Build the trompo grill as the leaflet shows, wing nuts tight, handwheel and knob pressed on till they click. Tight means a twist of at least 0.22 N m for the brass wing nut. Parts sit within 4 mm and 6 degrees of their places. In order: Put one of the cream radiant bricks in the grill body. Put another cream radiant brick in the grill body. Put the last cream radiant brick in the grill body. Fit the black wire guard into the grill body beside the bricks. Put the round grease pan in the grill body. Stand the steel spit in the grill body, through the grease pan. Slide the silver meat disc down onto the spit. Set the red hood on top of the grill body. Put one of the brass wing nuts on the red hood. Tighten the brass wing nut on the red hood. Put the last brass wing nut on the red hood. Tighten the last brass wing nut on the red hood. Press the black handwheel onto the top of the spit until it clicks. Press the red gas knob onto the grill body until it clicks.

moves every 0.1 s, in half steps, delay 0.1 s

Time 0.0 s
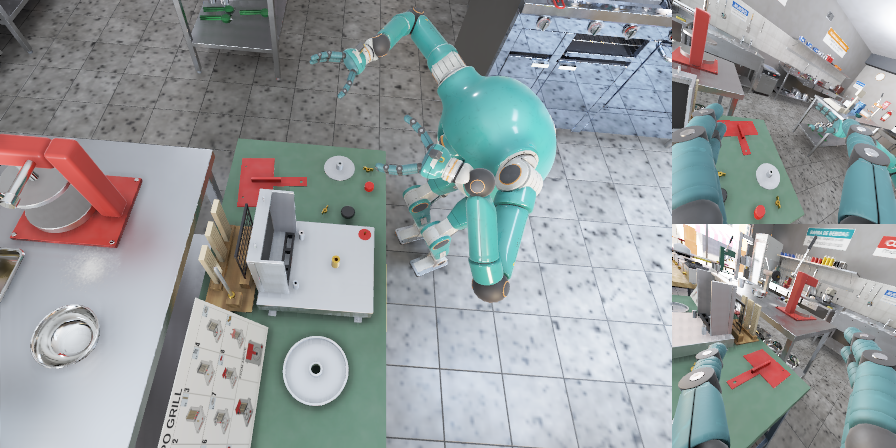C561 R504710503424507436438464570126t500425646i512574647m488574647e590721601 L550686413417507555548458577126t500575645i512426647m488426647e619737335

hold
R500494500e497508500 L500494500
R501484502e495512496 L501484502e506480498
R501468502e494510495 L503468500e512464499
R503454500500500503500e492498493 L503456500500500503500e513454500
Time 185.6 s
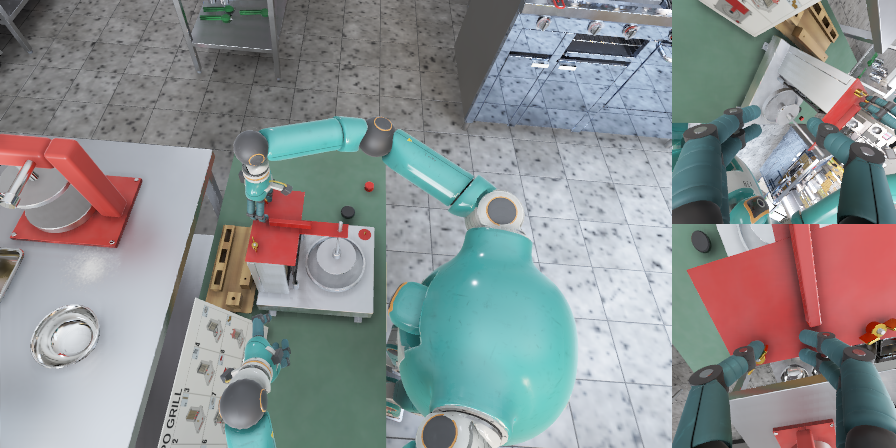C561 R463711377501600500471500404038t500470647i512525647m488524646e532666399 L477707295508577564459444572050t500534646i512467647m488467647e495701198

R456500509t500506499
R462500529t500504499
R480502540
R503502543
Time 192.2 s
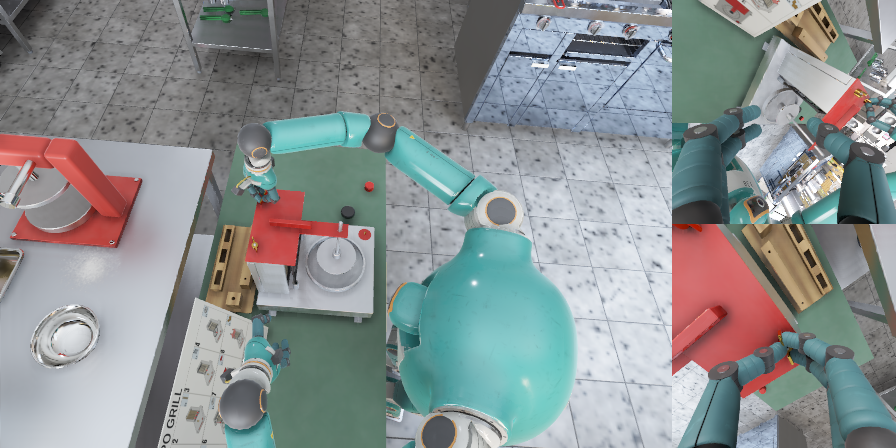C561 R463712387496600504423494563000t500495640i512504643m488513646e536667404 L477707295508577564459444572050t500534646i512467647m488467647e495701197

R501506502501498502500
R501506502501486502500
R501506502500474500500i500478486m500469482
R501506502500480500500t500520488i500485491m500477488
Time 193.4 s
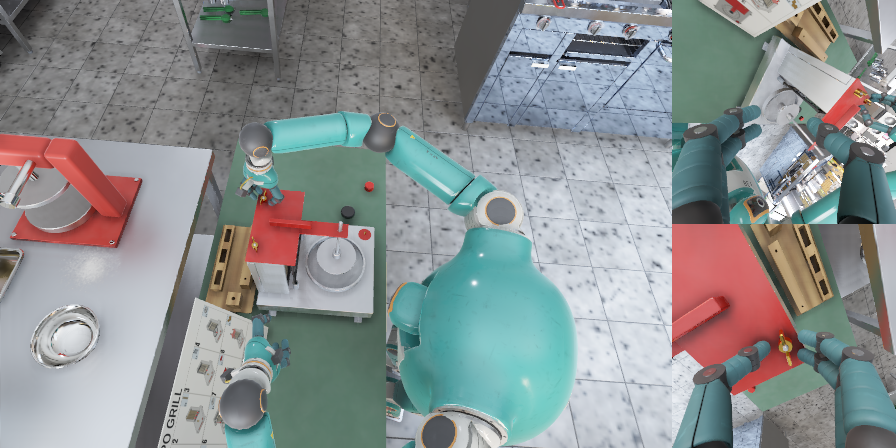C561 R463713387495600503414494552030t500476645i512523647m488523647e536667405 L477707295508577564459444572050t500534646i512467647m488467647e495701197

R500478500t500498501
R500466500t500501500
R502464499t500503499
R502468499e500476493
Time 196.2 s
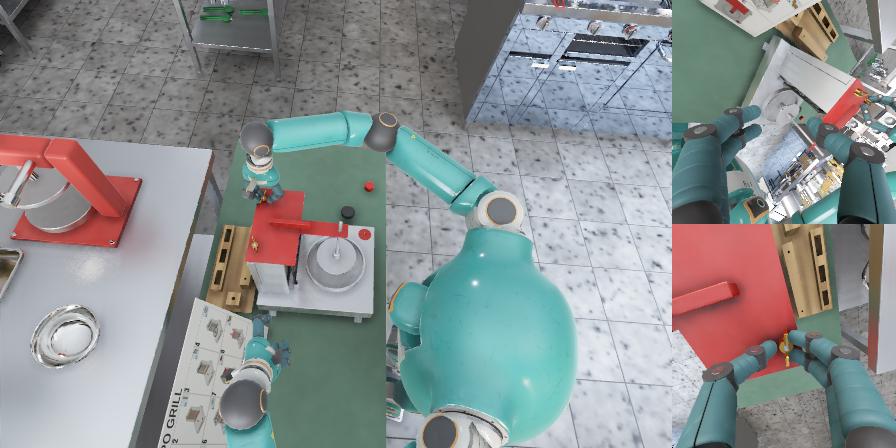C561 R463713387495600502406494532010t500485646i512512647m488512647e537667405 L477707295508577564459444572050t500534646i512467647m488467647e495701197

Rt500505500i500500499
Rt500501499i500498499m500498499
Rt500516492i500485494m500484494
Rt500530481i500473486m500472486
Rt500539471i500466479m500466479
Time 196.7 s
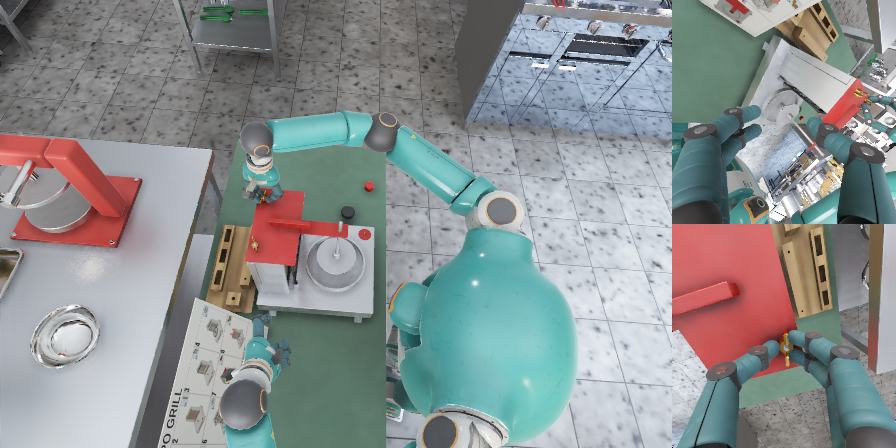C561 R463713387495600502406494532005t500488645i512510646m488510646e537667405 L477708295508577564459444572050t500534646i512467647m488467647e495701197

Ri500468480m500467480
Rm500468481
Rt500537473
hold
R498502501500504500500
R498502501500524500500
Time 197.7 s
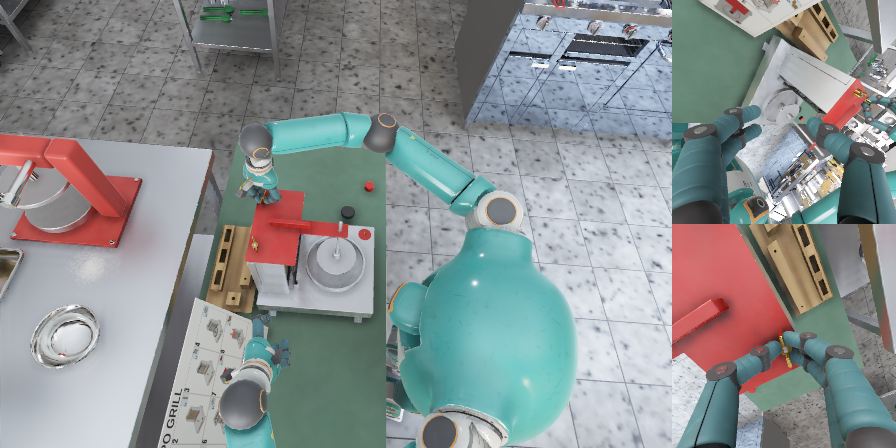C561 R462713386495600504421493561002t500489644i512505645m488512647e536668404 L477707295508577564459444572050t500534646i512467647m488467647e495701197

R501502502499556498500i500476485m500462477
R501502502500536500500i500478486m500460476
R502504503500516500500
Rt500532477m500458473
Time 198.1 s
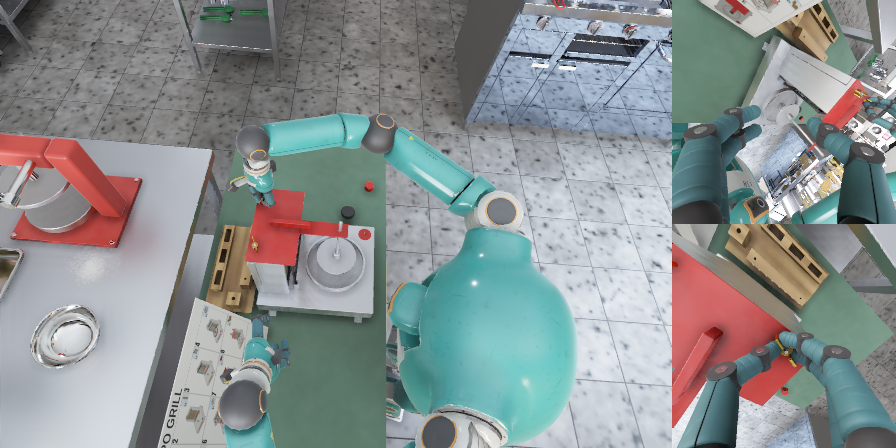C561 R462712386496600505443493582000t500493642i512502644m488514648e535666403 L477708295508577564459444572050t500534646i512467647m488467647e495701197

hold
R503506508500498497500t500531478m500457471
R503506508500476497500
R506506508499456498500t500525485i500484491m500465481
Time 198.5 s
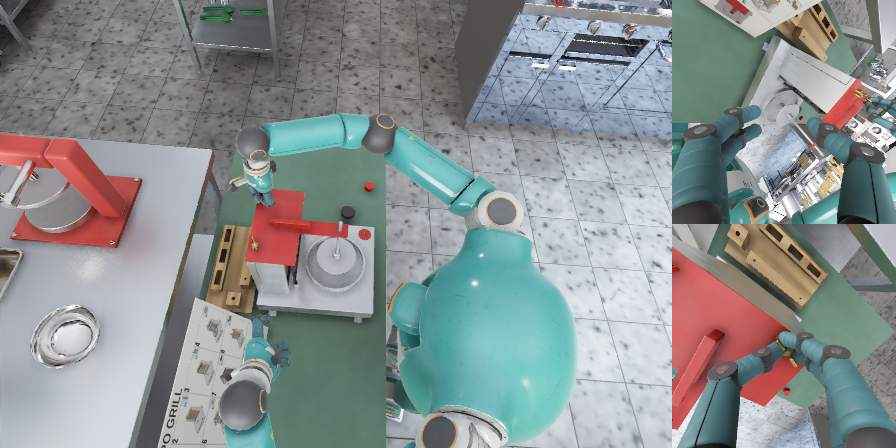C561 R462712386496600505441494580000t500493642i512503644m488514648e535666403 L477708295508577564459444572050t500534646i512467647m488467647e495701197

R505506509500466500500t500509496i500493497m500488496
R503508508502486499500t500498501i500499500m500502501
R505508506t500496501i500500499m500505500
Rt500494501i500501499m500506500
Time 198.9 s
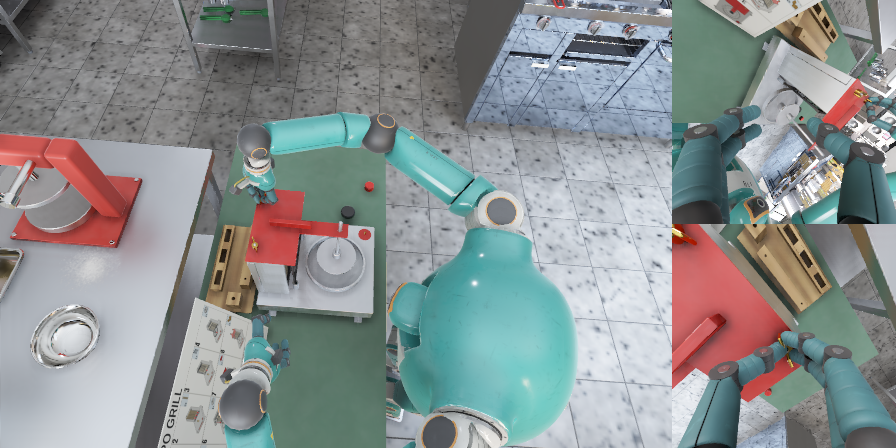C561 R462712386495600504426494567000t500494641i512505646m488514648e536667404 L477708295508577564459444572050t500534646i512467647m488467647e495701197

Rt500493502i500502499m500506500
Rt500483504i500515500m500508499
Rt500478505i500518500m500505499
Rt500478505i500520501
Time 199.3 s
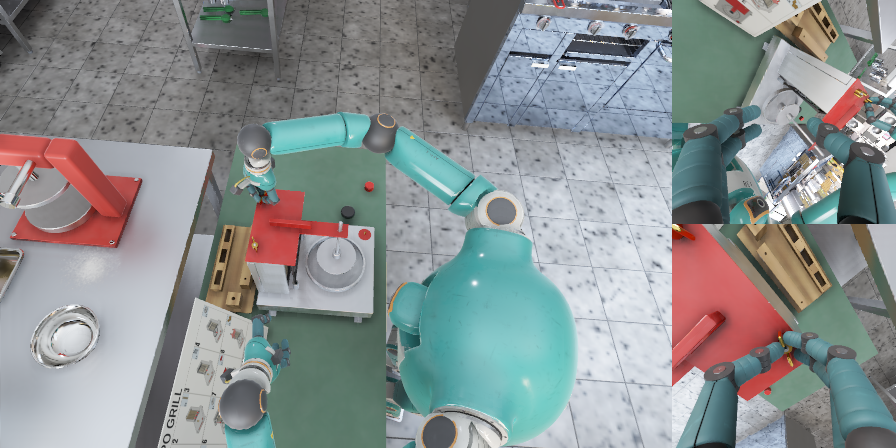C561 R463713387496600505426494567015t500484643i512512645m488521647e536667404 L477708295508577564459444572050t500534646i512467647m488467647e495701198

Rt500491502i500510501
R500502500t500495502i500501501
R500492500t500498502i500497501
R500480500m500499500
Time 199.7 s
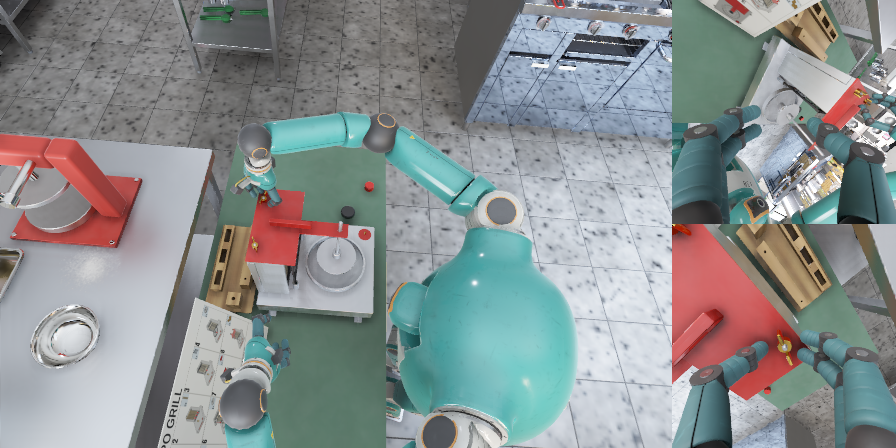C561 R463713387496600505426494567033t500474645i512525646m488523647e536667404 L477707295508577564459444572050t500534646i512467647m488467647e495701197

R499466498t500502501
R502462499t500505499
R502468499
R500476500
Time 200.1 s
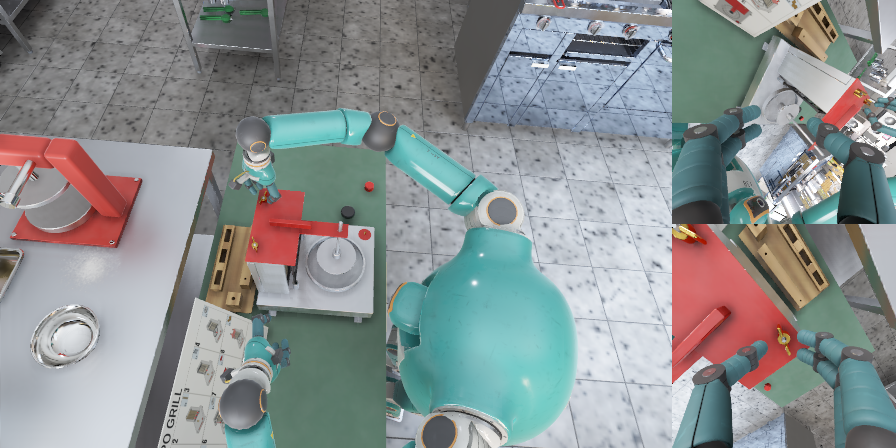C561 R463706387496600505426494567030t500475646i512522647m488522647e536663403 L477707295508577564459444572050t500534646i512467647m488467647e495701197

hold
R499496498
hold
hold
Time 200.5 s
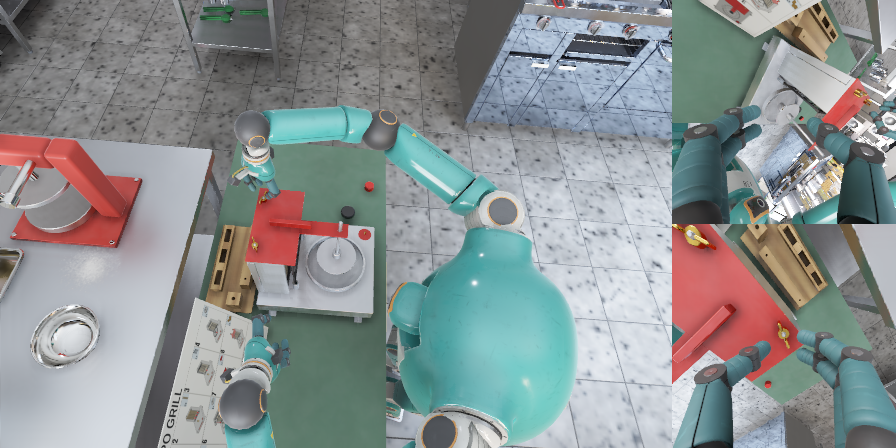C561 R463703387496600505426494567028t500477645i512522647m488522647e535662402 L477707295508577564459444572050t500534646i512467647m488467647e495701197

R525502513t500492500i500508500m500509500
R554504527t500483500i500517500m500517500e547500552
R578508536500498500500t500478500i500522500m500522500e568502569
R593516539e578506571
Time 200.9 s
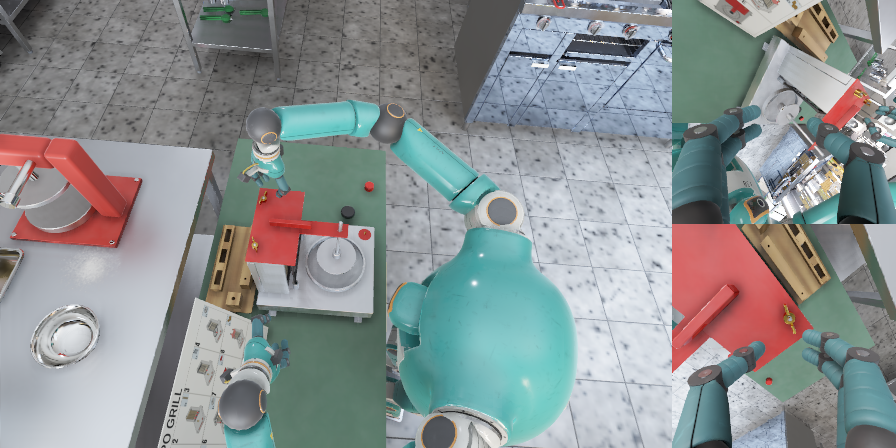C561 R473704391495600505425493566055t500463646i512535647m488535647e544662412 L477707295508577564459444572050t500534646i512467647m488467647e495701197

R598532538502496496500
R595544535502494496500
R589562530504492495500
R579574530505490494500
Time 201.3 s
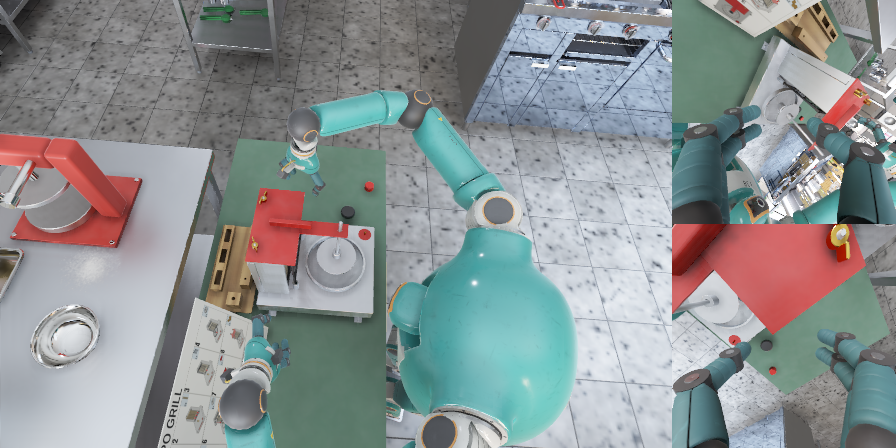C561 R493713399497600507423493563073t500454645i512545647m488544647e562666425 L477707295508577564459444572050t500534646i512467647m488467647e495701197

R569584530505486491500
R562590531507484490500
R556592530507486490500
R553594530505488491500e538520514
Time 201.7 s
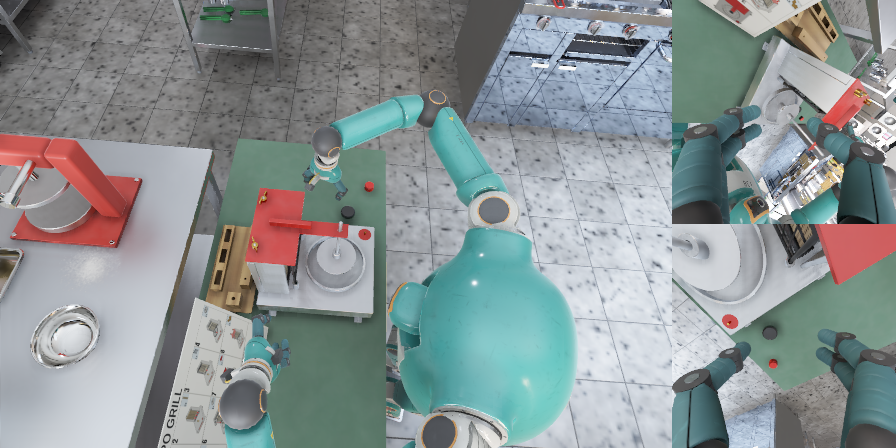C561 R507732406503599512416496554073t500454645i512545647m488544647e573672431 L477707295508577564459444572050t500534646i512467647m488467647e495701197

R550596529505488494500
R549598528504490495500
R545600526504492495500
R542600525504492495500
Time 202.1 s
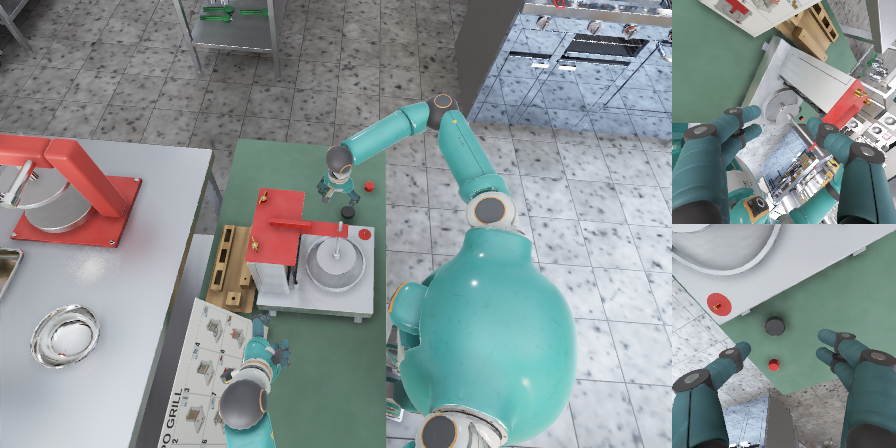C561 R518754413507599516412498547074t500454645i512545647m488544647e581678433 L477707295508577564459444572050t500534646i512467647m488467647e495701197

R535594523502494496500
R530584522500496497500
R523566520502496499500
R517546515
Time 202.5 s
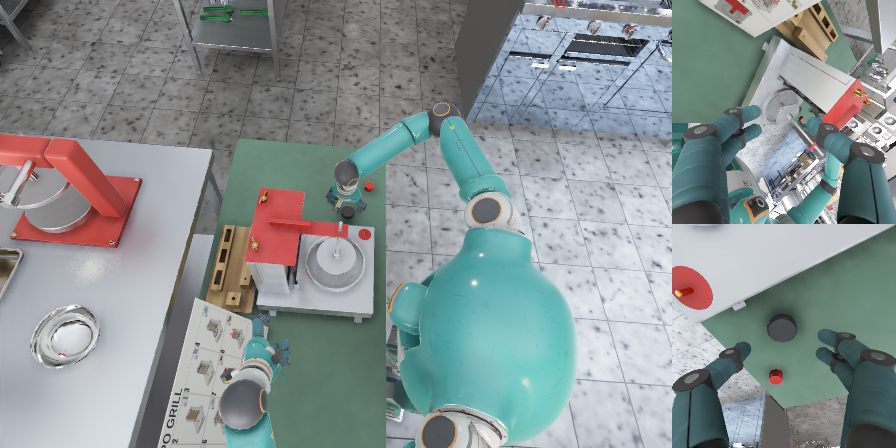C561 R525772418509598518410500543074t500454645i512545647m488544647e584685433 L477707295508577564459444572050t500534646i512467647m488467647e495701197

R508524507
hold
hold
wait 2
R500514503t500505500i500495500m500495500e493502498
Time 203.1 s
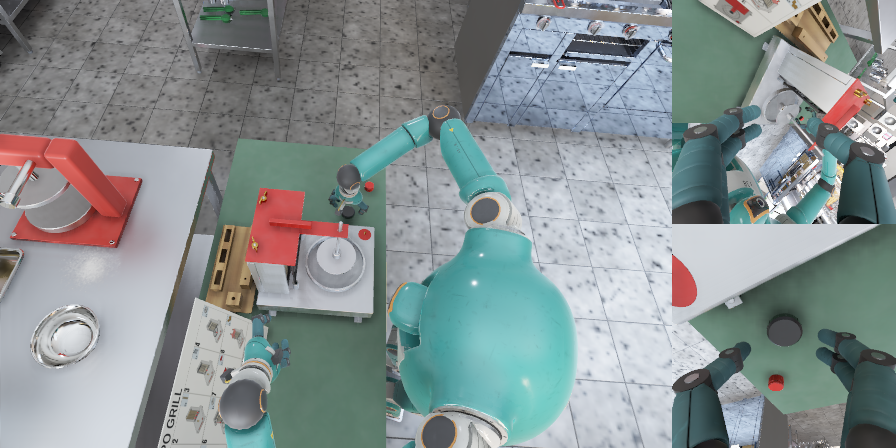C561 R526775419508598518410500543074t500454645i512545647m488544647e584686433 L477707295508577564459444572050t500534646i512467647m488467647e495701197

R499530506e490510497
R499534506t500505500i500495500
R500532503t500504500i500497500m500497500
R500526503t500513498i500490499m500490499
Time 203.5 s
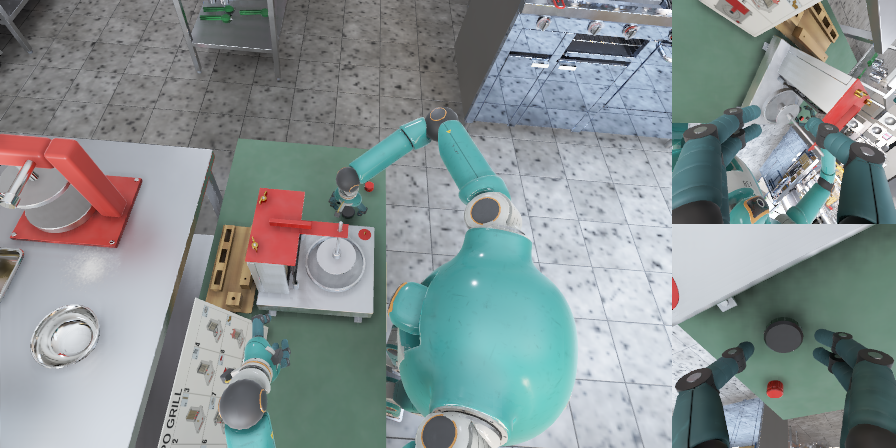C561 R526781420508598518410500543065t500458645i512540647m488540647e583689433 L477708295508577564459444572050t500534646i512467647m488467647e495701197

R502524499t500505500i500496500m500496500
R500514500t500498500i500501500m500501500
Rt500494501
R500500500i500503500
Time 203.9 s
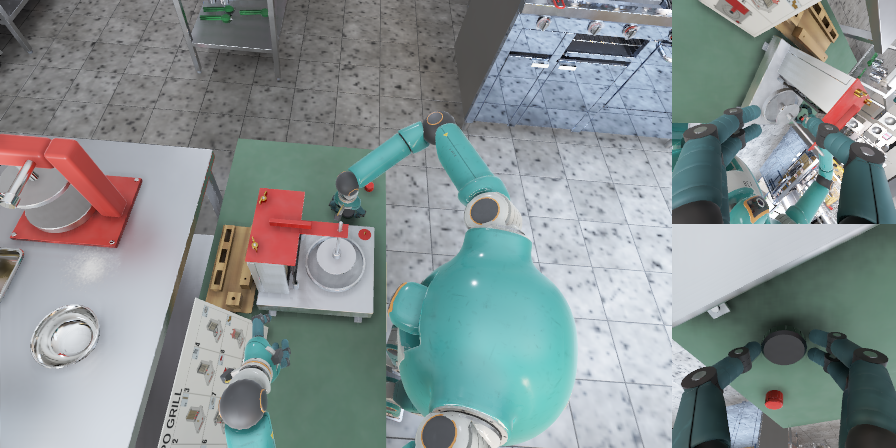C561 R526785420508598518410500543056t500463645i512537646m488536647e582691432 L477707295508577564459444572050t500534646i512467647m488467647e495701197

Rt500505500i500495500m500495500
Rt500505500i500495500m500495500
Rt500505500i500495500m500495500
Rt500505500i500495500m500495500
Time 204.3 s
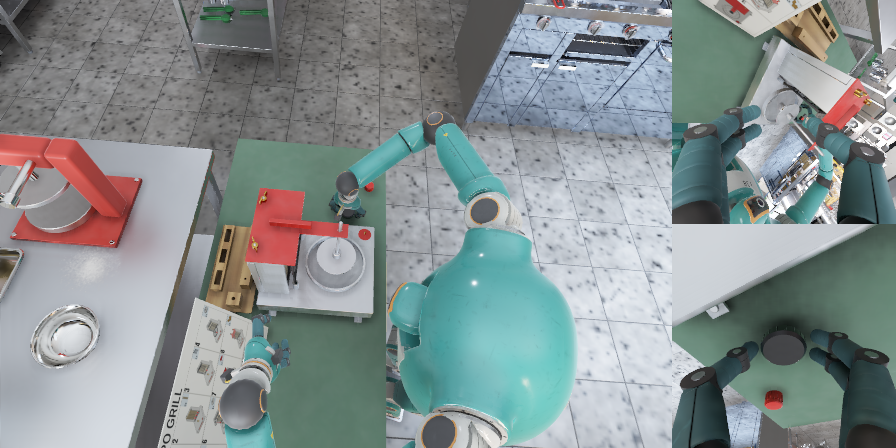C561 R526785420508598518410500543053t500465645i512535646m488534647e582691432 L477707295508577564459444572050t500534646i512467647m488467647e495701197

Rt500505500i500495500m500495500
Rt500505500i500495500m500495500
Rt500502500i500495500m500494500
Rt500508498i500494499m500493498
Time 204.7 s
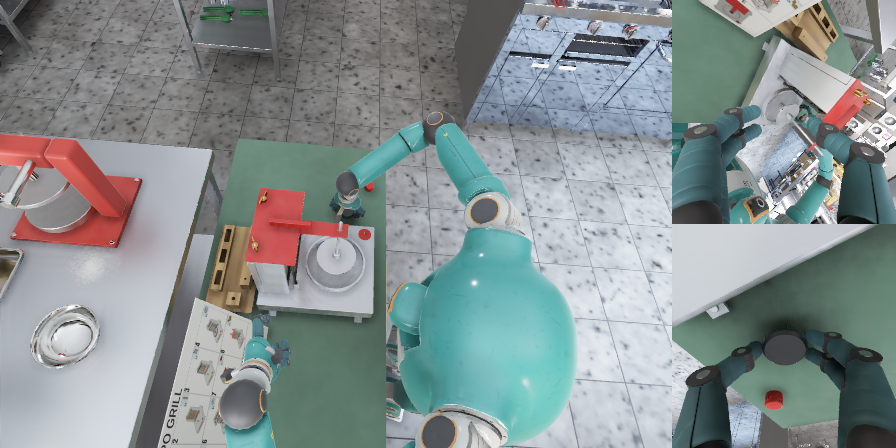C561 R526785420508598518410500543045t500468646i512531647m488531647e582691432 L477708295508577564459444572050t500534646i512467647m488467647e495701197

Rt500526491i500481495m500480494
Rt500541480i500470489m500469488
Rt500544476i500466486m500465486
Rt500544476i500465486m500464485
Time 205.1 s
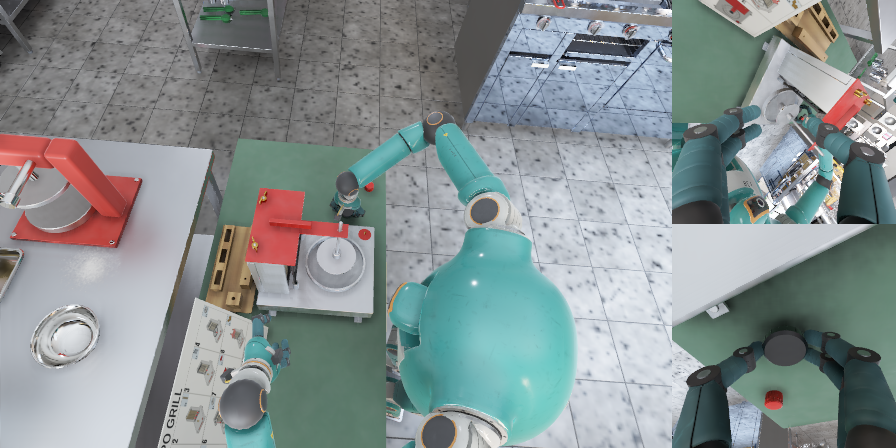C561 R526785420508598518410500543041t500471644i512529646m488529646e582691432 L477708295508577564459444572050t500534646i512467647m488467647e495701197

Rt500543477
Rm500463485
hold
R500496500 L498498504500500503500
R501472494500502500500 L486494518500502513500
R500442487500504500500 L472488536501506524500
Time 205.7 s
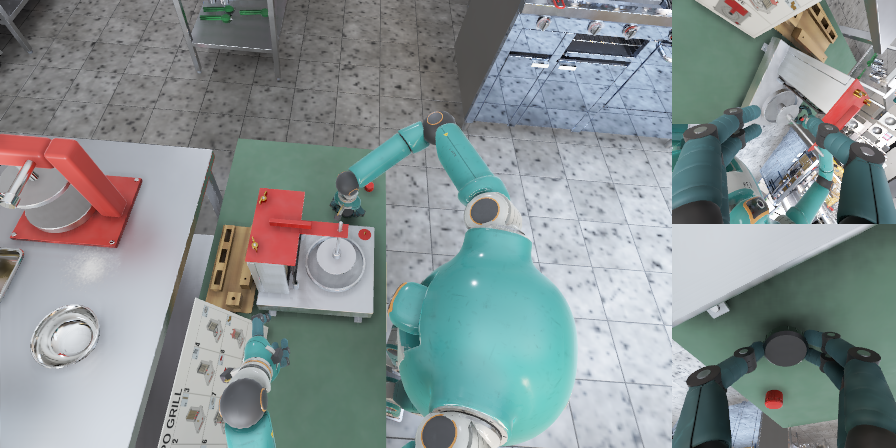C561 R527782419508598518410500543040t500472644i512529646m488529646e583690433 L476707297505577564461443572050t500534646i512467647m488467647e493701199

R500416477500510500500 L463482551500508533500
R503402465500516497500 L459482555500508536500
R503394455500522497500 L465484547499506531500
R503394452500524500500e494452499 L476488534500504523500
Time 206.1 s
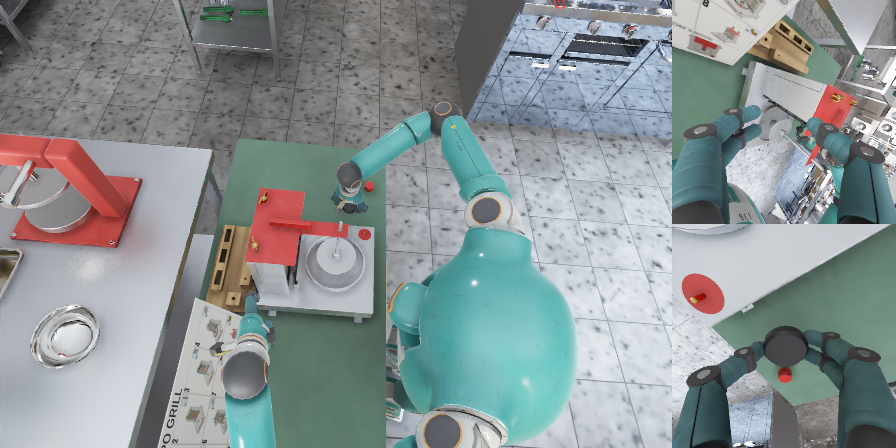C561 R527762412511598517415500553040t500472644i512529646m488529646e584681434 L467703307490577563480436575050t500534646i512467647m488467647e487698208

R507394450500528500500 L486494518500502513500
R510396444499532498500
R512400443500538497500
R510400441502542499500
